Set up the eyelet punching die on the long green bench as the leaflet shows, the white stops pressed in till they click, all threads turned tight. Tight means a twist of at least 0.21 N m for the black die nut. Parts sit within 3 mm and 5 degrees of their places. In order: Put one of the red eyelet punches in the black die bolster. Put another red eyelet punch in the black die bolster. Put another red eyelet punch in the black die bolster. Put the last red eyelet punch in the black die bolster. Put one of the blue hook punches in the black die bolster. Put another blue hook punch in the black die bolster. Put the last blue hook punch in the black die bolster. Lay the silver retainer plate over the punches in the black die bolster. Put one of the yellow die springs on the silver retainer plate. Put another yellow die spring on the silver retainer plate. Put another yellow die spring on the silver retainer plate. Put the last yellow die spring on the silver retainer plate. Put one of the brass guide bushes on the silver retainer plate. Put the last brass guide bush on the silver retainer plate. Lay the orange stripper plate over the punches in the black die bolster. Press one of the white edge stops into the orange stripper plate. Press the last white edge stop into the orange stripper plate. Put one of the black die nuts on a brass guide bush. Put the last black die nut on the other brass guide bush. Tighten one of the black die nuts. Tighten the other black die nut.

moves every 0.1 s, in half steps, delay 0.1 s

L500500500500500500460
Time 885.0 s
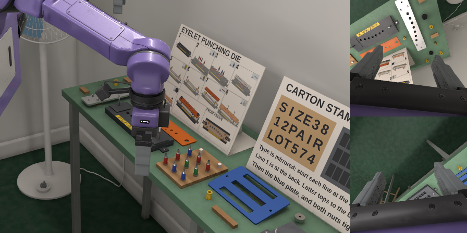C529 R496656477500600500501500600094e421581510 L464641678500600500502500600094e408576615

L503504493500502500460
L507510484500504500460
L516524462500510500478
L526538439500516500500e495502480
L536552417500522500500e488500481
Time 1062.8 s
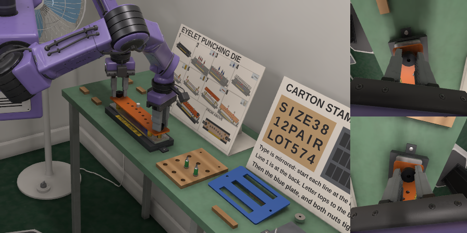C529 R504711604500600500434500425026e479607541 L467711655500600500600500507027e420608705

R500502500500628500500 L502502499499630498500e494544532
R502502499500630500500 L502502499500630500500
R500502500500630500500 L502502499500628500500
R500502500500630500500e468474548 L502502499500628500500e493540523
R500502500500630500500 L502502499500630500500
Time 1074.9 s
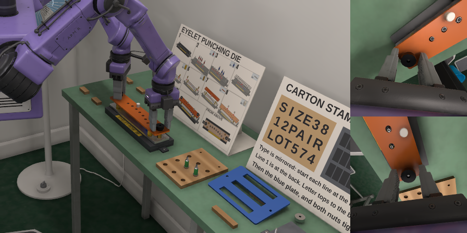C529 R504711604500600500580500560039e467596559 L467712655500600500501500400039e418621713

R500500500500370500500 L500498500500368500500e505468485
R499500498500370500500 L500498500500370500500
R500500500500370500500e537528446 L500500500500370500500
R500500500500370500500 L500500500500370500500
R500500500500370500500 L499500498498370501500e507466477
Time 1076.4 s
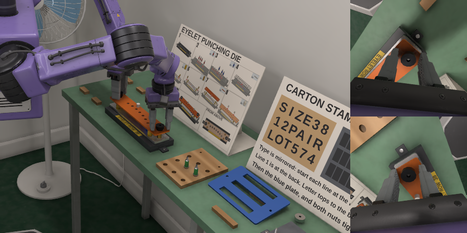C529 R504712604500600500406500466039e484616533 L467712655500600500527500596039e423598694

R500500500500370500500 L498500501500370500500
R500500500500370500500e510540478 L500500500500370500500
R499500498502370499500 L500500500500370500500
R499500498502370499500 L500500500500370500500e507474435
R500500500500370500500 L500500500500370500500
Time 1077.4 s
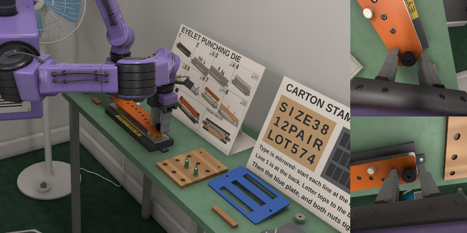C529 R504711604500600500574500433039e487634525 L467712655500600500402500479039e425585663

R500500500500434500500 L500500500500436500500
L500500500
hold
L499500503500500500500
hold
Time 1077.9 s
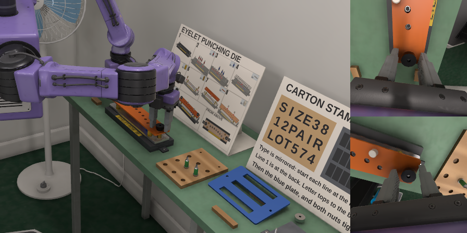C529 R504711604500600500590500457039e488636525 L467712655500600500412500452039e425584659

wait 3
R499502498
L499500498
hold
R500500500
hold
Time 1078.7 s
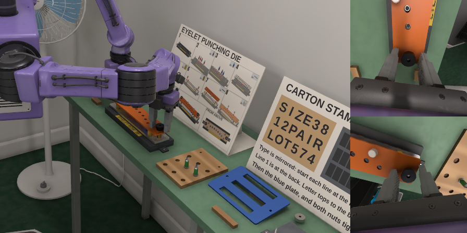C529 R504712604500600500590500457039e488636524 L467712655500600500412500452039e425584659

R498500501500500500477 L498498501500500500477
hold
hold
hold
R500500500500508500500 L498500501500508500500
R500500500500544500500e500494500 L500500500500544500500e500502526
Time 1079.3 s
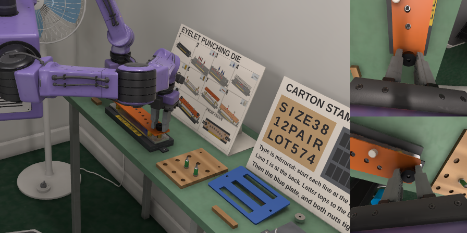C529 R504712604500600500590500456026e488636524 L467712655500600500412500453025e425584659

R500500500500586500500 L500500500500586500500
R500500500500618500500e498474508 L500500500500618500500
R500500500500630500500 L499500498500628500500
R500500500500632500500e497468511 L497500499498630501500e495514571
R500500500500632500500 L497500499498632501500
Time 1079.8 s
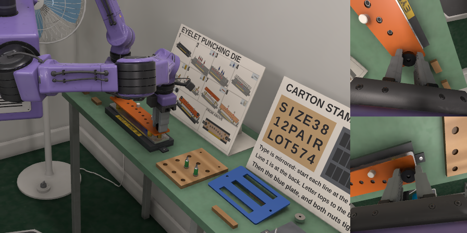C529 R504712604500600500532500405026e487630526 L467712655500600501404500529025e425586669

R500500500500632500500e496470512 L497500499498632501500
R500500500500632500500 L497500499498632501500
R500500500500634500500 L497500499498630501500e493534580
R500500500500632500500 L497500499498630501500
R500500500500632500500e491464520 L497500499498632501500
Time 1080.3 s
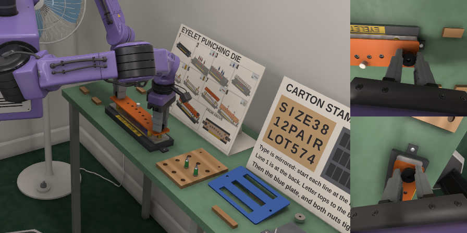C529 R504712604500600500438500421026e486622529 L467712655500600500472500596025e424592685

R500500500500632500500 L497500499500632500500
R500500500500632500500 L497500499500632500500e490548567
R500500500498632501500 L497498499500630500500
R500500500498632501500e484460531 L497498499500632500500
R500500500498634501500 L498498501500632500500
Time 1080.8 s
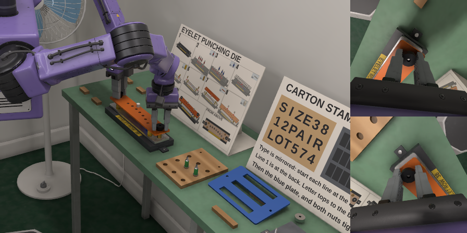C529 R504712604500600500400500499026e483615534 L467712655501600500557500582025e422599696

R500500500500632500500e481462533 L498498501500632500500e491548546
R500500500500632500500 L498498501500630500500
R500498500500632500500e477462538 L498498501500630500500e493546537
R500498500500632500500 L500498500500632500500
R500498500500632500500 L500498500500632500500e493542530
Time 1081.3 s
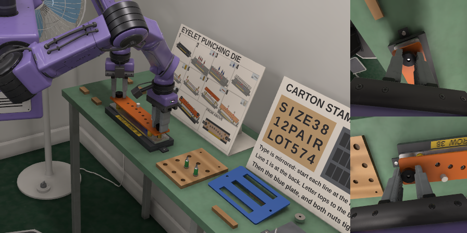C529 R504712604500600500453500588026e478605543 L467712655500600500599500488025e420611707

R500498500500632500500 L500498500500632500500
R500498500500632500500e467468549 L500498500500632500500
R500498500500632500500 L500498500500632500500
R500498500498632501500e465476550 L500498500500632500500e493536519
R500498500498632501500 L500498500500632500500
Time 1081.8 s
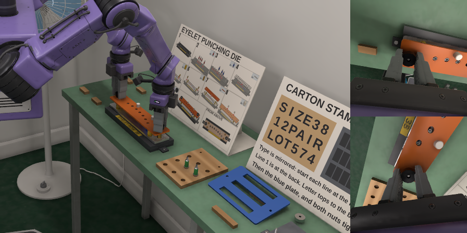C529 R504712604500600501539499592026e472599552 L467712655500600500553500415025e419617711

R500498500497632499500e463482551 L500498500500632500500
R500498500499632498500 L500498500500632500500
R500498500499632498500 L500498500499632498500e494530513
R500498500500632500500 L500498500499632498500
R500498500500632500500 L500498500499632498500e495530510
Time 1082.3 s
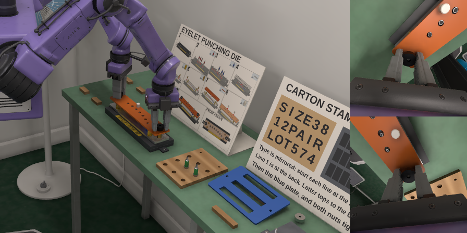C529 R504712604500600500599500517026e464595563 L467712656499600500458500409025e418624714

R500498500500624500500 L500498500499624498500
R500498500500586500500 L500498500499588498500
R500498500499544498500
hold
L499498498500502500500
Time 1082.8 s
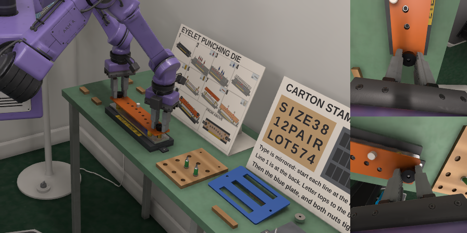C529 R504712604500600501587500451026e458595571 L467712656500600500410500456025e417628716

hold
hold
R500498500500500500513 L499498498500500500514
hold
hold
L500500500
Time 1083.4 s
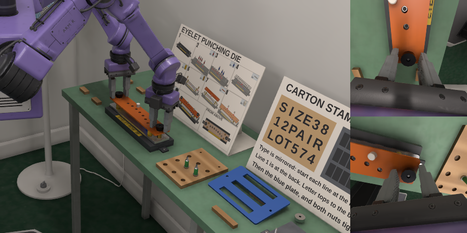C529 R504712604500600500587500451039e458595571 L467712655500600500410500456039e417628716

R500502500500492500500 L500500500500492500500
R500500500500456500500 L500500500500456500500e500500500
R499500498500414500500e526500465 L500500500500414500500
R499500498500382500500 L500500500500384500500
R499500498500372500500 L500500500500372500500
R500500500500370500500e538508451 L502500499500370500500
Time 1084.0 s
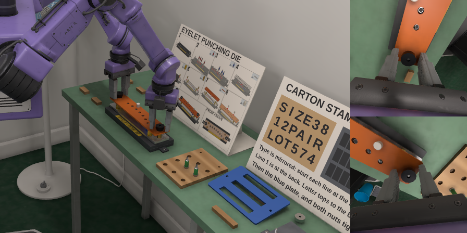C529 R504712604500600500600500499039e463595565 L467712655500600500442500419039e417625715

R500500500500370500500 L500500500500370500500
R500500500500370500500 L500500500500370500500e506472487
R500500500500370500500 L500498500500370500500
R500500500500370500500e537522446 L499498498500368500500e505472485
R500500500500370500500 L500500500500368500500
